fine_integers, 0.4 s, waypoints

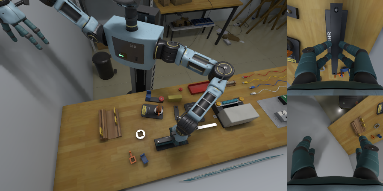R 403 -291 523, 0 0 -100, 0 100 0, 112, tips 19 -66 131, 19 66 131, -19 66 131, -19 -66 131. L 417 416 98, -1 -2 -100, 81 58 -2, 13, tips 18 15 129, 19 -14 130, -19 -15 130, -19 14 130. Base. Camera 679 316 860, -50 -19 -84, -37 93 1
40299,-29124,52342,-5,-31399,17,11170,1857,-6584,13116,1857,6568,13122,-1857,6568,13122,-1857,-6568,13122,41713,41567,9764,14387,27915,-342,1258,1788,1452,12911,1857,-1427,13019,-1857,-1492,13026,-1857,1395,13033,0,0,0

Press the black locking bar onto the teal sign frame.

40276,-29141,52348,-2,-31406,13,11170,1857,-6583,13116,1857,6567,13122,-1857,6567,13122,-1857,-6567,13122,41723,41434,8733,14426,27900,-305,0,1794,-1461,11203,1857,2937,9401,-1857,2940,9393,-1857,-2999,9436,-1,7,-5
